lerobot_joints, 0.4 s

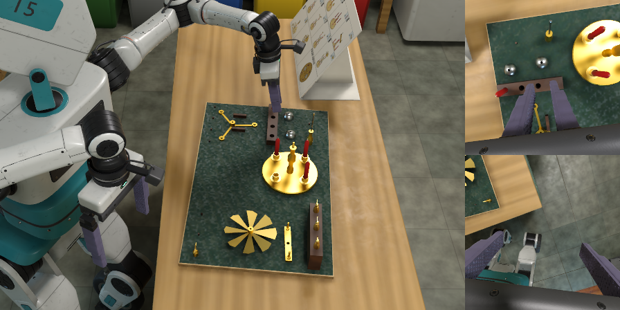R joints 153 32 -122 89 -40 99 -134, 398 -187 1197, 0 0 -100, 0 -100 0, 128. L joints 127 87 -111 103 -92 95 38, 414 507 993, 18 7 -98, 40 -92 1, 26. Torso joints 330. Base. Camera 888 -716 2137, -31 62 -72, 88 47 2
{"right_j1.pos": 152.7, "right_j2.pos": 31.8, "right_j3.pos": -122.3, "right_j4.pos": 89.0, "right_j5.pos": -40.2, "right_j6.pos": 99.2, "right_j7.pos": -134.0, "right_grip.pos": 100, "left_j1.pos": 126.5, "left_j2.pos": 86.7, "left_j3.pos": -111.3, "left_j4.pos": 102.5, "left_j5.pos": -91.6, "left_j6.pos": 95.5, "left_j7.pos": 38.5, "left_grip.pos": 20, "t1.pos": 330.3, "forward.pos": 0.0, "left.pos": 0.0, "turn_left.pos": 0.0}

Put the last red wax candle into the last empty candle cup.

{"right_j1.pos": 152.7, "right_j2.pos": 31.8, "right_j3.pos": -122.3, "right_j4.pos": 89.0, "right_j5.pos": -40.3, "right_j6.pos": 99.2, "right_j7.pos": -134.0, "right_grip.pos": 100, "left_j1.pos": 125.0, "left_j2.pos": 93.9, "left_j3.pos": -108.2, "left_j4.pos": 94.2, "left_j5.pos": -94.6, "left_j6.pos": 98.8, "left_j7.pos": 22.6, "left_grip.pos": 20, "t1.pos": 330.3, "forward.pos": 0.0, "left.pos": 0.0, "turn_left.pos": 0.0}
